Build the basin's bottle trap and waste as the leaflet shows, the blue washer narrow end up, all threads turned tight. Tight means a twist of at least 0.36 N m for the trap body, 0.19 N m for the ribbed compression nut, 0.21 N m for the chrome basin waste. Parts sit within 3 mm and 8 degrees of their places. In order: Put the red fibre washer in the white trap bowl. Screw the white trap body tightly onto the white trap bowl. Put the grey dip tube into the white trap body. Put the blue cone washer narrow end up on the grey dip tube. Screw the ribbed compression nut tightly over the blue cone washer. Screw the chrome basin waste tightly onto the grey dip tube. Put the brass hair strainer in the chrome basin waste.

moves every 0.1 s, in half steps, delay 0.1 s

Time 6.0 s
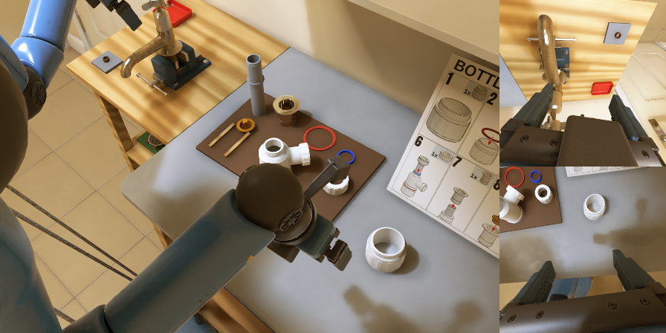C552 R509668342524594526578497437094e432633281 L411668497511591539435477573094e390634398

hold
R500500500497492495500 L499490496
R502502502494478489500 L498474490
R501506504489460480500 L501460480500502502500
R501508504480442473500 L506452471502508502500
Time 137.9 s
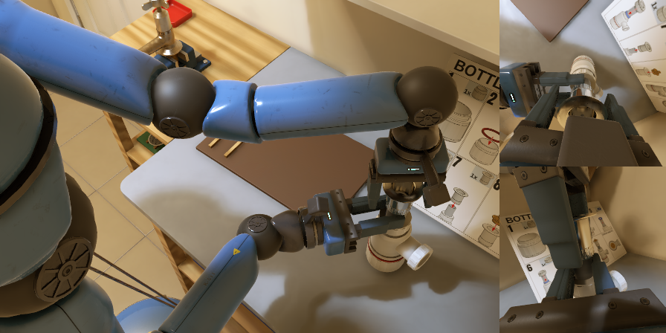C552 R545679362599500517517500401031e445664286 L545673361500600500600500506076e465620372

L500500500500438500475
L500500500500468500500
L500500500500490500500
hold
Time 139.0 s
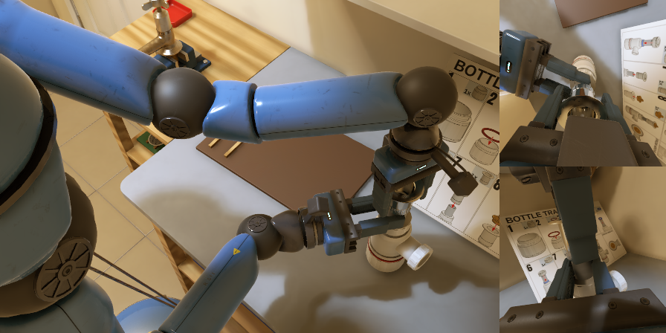C552 R545679362599500517517500401031e445664286 L545673362500600500593500537061e465620372

L500500500500596500500
L500500500500602500500
L500500500500604500500
L500500500500604500500
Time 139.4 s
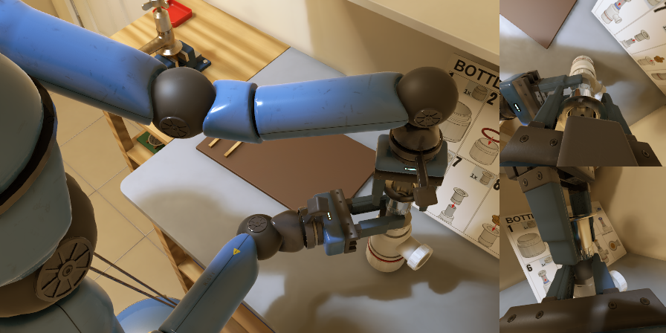C552 R545679362599500517517500401031e445664286 L545673362500600500595500469061e466620372

L500500500498604500500
L500500500498604500500
L500500500500604500500
L500500498500604500500
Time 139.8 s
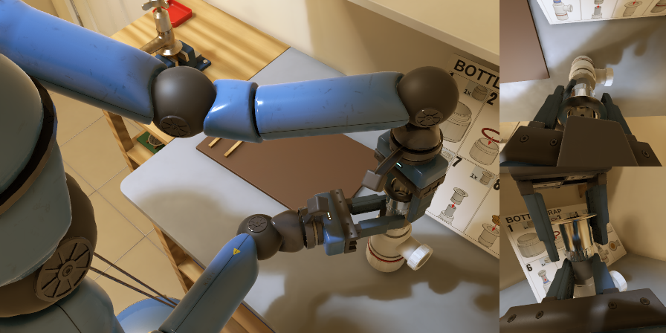C552 R545679362599500517517500401031e445664286 L545673362500600500545500411061e466620372

L500500500498604500500
L500500500498606500500
L500500500498604500500
L500500500498604500500
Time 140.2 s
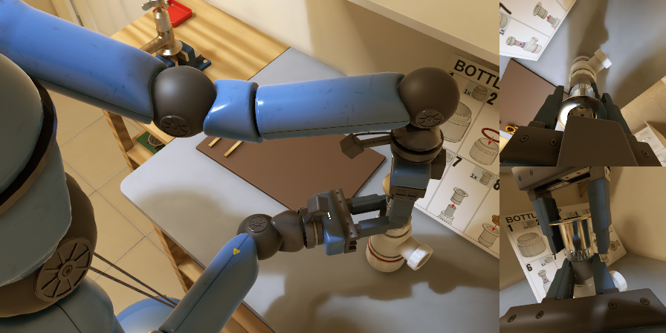C552 R545679362599500517517500401031e445664286 L545673361500600500467500406061e466619372

L498500500498604500500
L498500500498604500500
L498500500500604500500
L498500500500604500500
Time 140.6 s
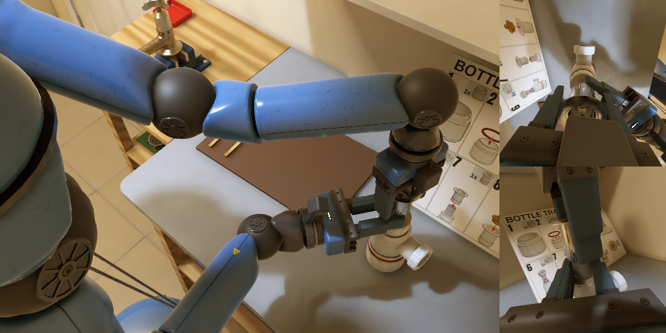C552 R545679362599501517517500401031e445664286 L545673361500600500410500457061e466620372

L500500500500602500500
L500500500500592502500
L500500500500578500500
L500500500500564500500
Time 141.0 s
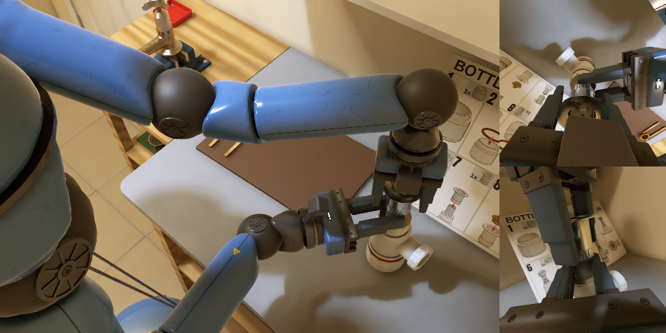C552 R546679362599501517517500401031e445664286 L545673361500600500405500531061e466620372

L500500502500556500500
L500500502500548500500
L500500500500540500500
L500500500500534500500
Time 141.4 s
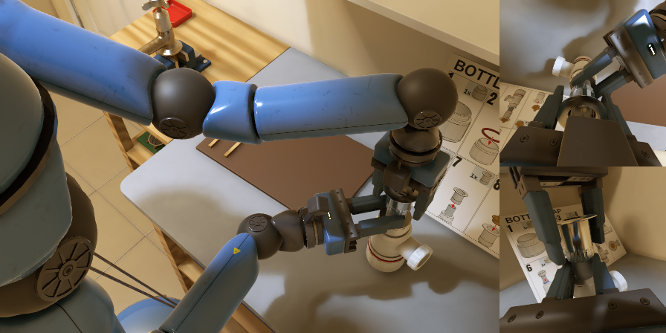C552 R546679362599500517517500401031e445665286 L545673361500600500426500568061e465620372

L500500500500528500500
L500500500500522500500
L500500500500518500500
hold
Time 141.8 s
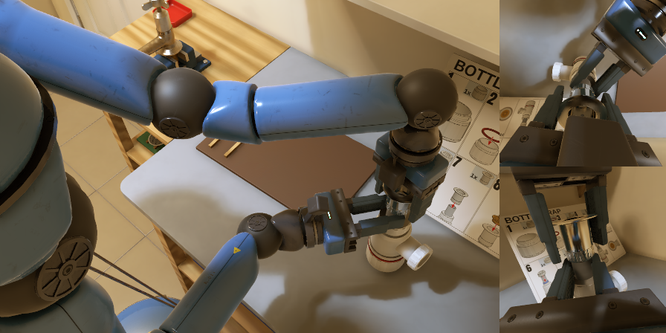C552 R546679362599500516516500401030e445665286 L545673361500600500442500581061e465620372

hold
R500500500500498500526 L500500500500504500519
hold
hold
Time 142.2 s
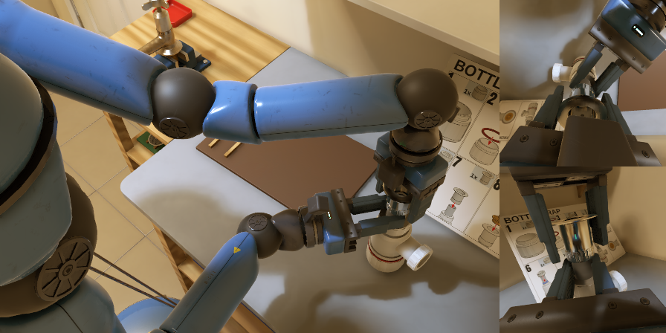C552 R546679362599500516516500401030e445665286 L545673361500600500445500583061e465620372

hold
hold
hold
hold
hold
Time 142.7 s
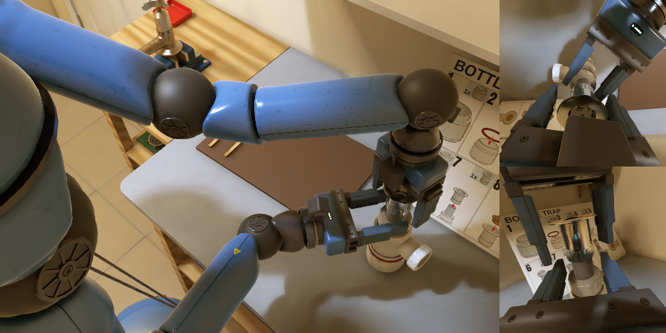C552 R546679361599500517517500401056e445665286 L545673361500600500446500584080e466620372

R480498497 L498482500500498500500
R458498494500498500524 L498466500498496498500
R431500490 L497458495496484489500
R409500484500500498538 L493458493491470478500
